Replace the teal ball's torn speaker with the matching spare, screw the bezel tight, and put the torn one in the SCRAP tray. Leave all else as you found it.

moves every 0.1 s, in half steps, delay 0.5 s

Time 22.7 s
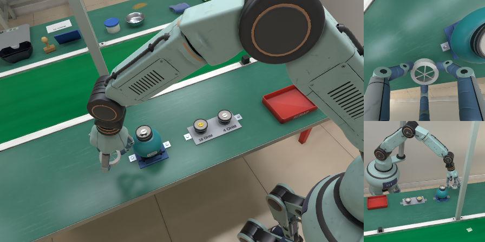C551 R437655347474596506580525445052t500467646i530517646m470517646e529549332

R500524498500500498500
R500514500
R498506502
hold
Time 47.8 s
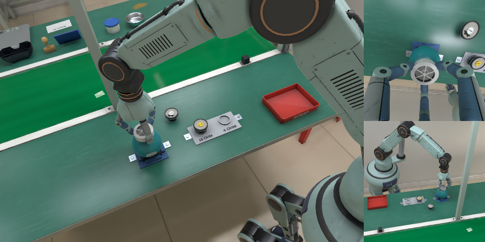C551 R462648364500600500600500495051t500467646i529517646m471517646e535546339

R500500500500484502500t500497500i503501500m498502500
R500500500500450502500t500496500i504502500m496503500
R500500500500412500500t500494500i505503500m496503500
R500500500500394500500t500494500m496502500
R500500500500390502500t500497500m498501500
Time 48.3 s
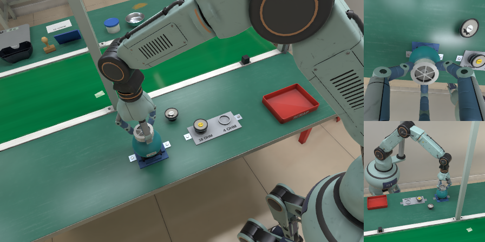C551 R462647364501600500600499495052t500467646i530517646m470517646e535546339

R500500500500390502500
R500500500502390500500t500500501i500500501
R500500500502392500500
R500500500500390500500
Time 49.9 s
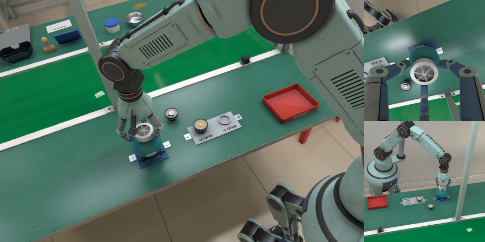C551 R462647364500600500406500535066t500459647i536521647m465520646e535546339

R500500500500390500500
R500500500502390500500
R500500500502390500500
R500500500500392500500
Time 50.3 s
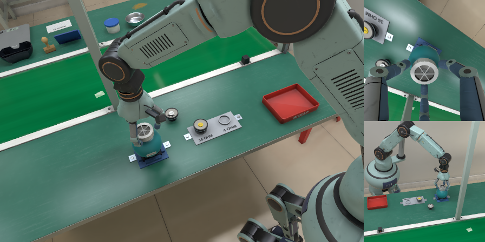C551 R462647364500600500410500455066t500459647i536521647m465520646e535546339

R500500500500392500500
R500500500500392502500
R500500500500390502500
R500500500500398500500
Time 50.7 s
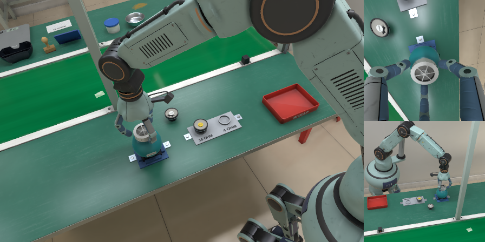C551 R462647364500600500472500404066t500459647i536521647m465520646e535546339

R500500500500436500500
hold
hold
hold
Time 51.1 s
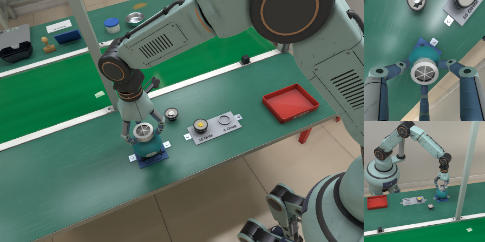C551 R462647364500600500551500414066t500459647i536521647m465520646e535546339

Rt500506500i496497500m504498501
hold
Rt500506500i496497500m504498500
Rt500504499i496498499m504498499
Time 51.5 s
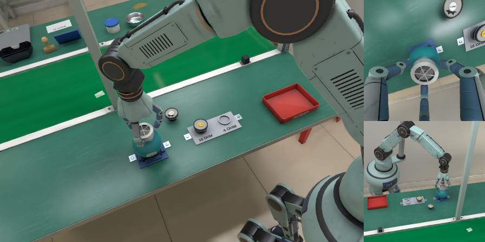C551 R462647364500600500586500448066t500459647i536521647m465520646e535546339

Rt500511497i487492496m513492496
Rt500514496i484491495m516490495
R500500500500524500500t500512496m515491495
R500500500500568500500t500510497i488493496m512493496
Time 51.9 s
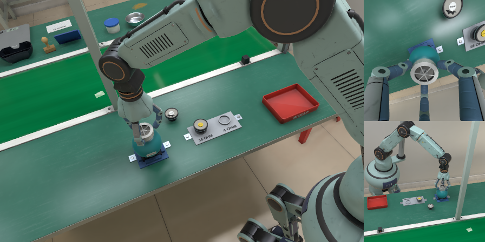C551 R462647364500600500585500448058t500464647i533519647m467519647e535546339

R500500500500598500500t500508498i491495497m509494497
R500500500500608500500t500506499i492496498m508495498
R500500500500610498500t500505499i493496498m507495498
R500500500498610498500m506496498
R500500500498612500500i494497498m505496498
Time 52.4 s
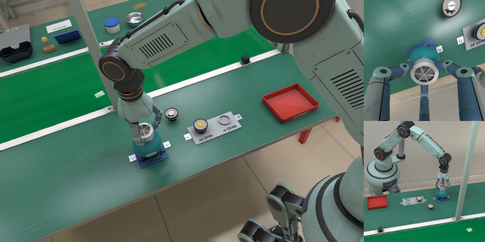C551 R462647364500600500581500442052t500467646i530517646m470517646e535546339

R500500500500610500500t500505499i494498499
R500500500500610500500
R500500500500612500500i493497498
R500500500498610500500t500506498i492496498m506495498
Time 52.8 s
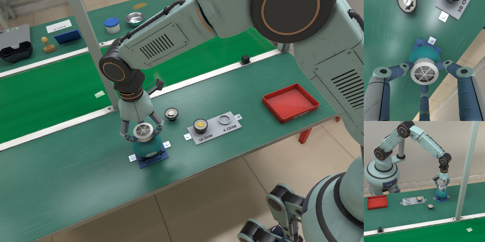C551 R462647364500600500518500402053t500466647i530517646m470518646e535546339

R498500500498610500500
R498500500500610500500
R500500500500610500500i491496498m507495498
R500500500498610500500t500509498i489495497m509494498
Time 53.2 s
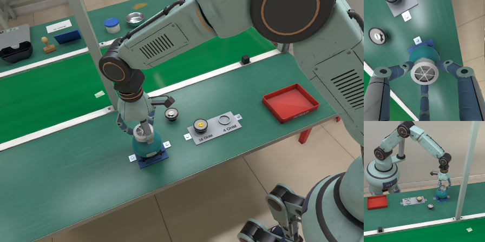C551 R462648364500600500439500421053t500466647i531517646m470518646e535546339

R500500500498610500500m510493497
R500500500500610500500
R500500500500610500500t500508498m509494497
R500502500500610500500t500507498i491496498m507494498
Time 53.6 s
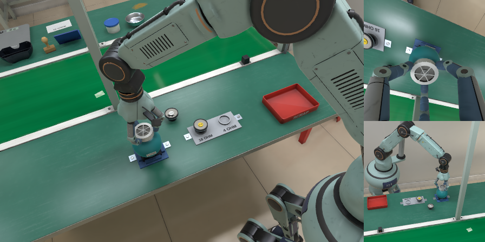C551 R462648364500600500400500491053t500466646i531517646m470518646e535546339

R500502502498610500500i492496498m507495498
R500500502498610500500t500506498i492497498m506495498
R500500500500610500500
R500502500500610500500t500507498
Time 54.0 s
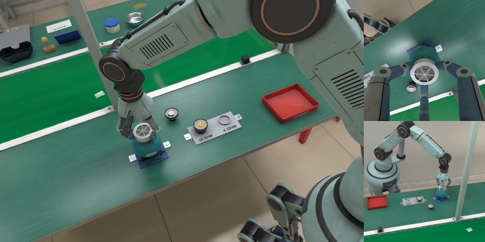C551 R462648364500600500426500567053t500466646i530517646m470517646e535546339

R500502500500608500500t500509498i491496498m508495498
R500500500500610498500t500510498i489494497m510494497
R500500500498610500500m511494497
R500502500500610500500m510493497
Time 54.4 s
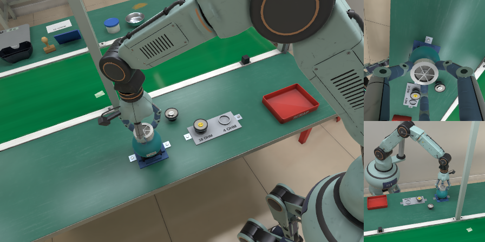C551 R462648364500600500500500600053t500466646i530517646m470517646e535546339

R500502500500610500500t500507498i491495498m508494498
R500502500500586500500t500506498i493496498m507495498
R500500500500542500500t500505498i494497498m505496498
Rt500505499m505496499
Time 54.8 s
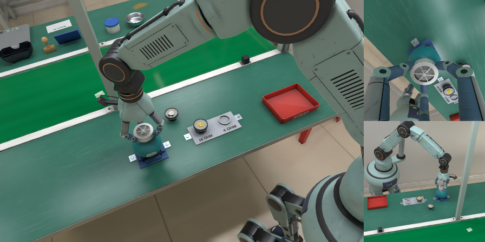C551 R462648364500600500573500568053t500466646i530517646m470517646e535546339

Rt500506498m506496498
Rt500509498i490495497m510494497
Rt500504499i495497499m505497499
R500500500500498500500t500499500i500500501m499500500
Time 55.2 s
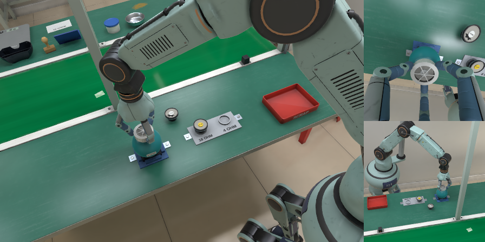C551 R462648364500600500600500499053t500466647i530517646m470517646e535546339

R500498500500496500500t500497500i502501500m498501500
R500500500500492500500t500496500i504502500m496502500
R500500500500468500500t500494500i505503500m495503500
R500500500500428500500m497502500
R500500500500400500500t500497500
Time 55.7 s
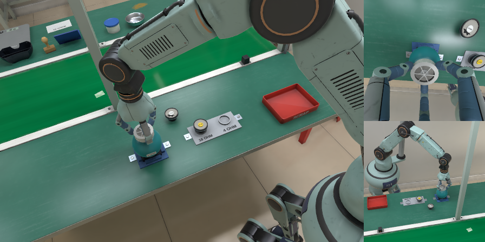C551 R462648364500600500600500494053t500466646i530517646m470518646e535546339

R500500500500392500500
R500500500500390500500
R500500500500390500500
R500500500500390500500
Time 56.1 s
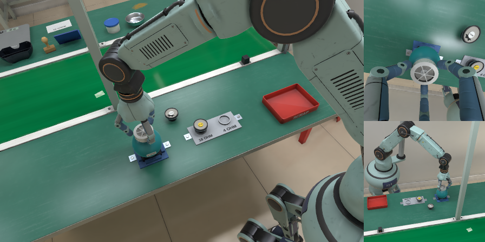C551 R462648364500600500599500513063t500460646i534520647m465520646e535546339

R500500500500390502500
R500500500500388502500
R500500500500390500500
R500500500500390500500
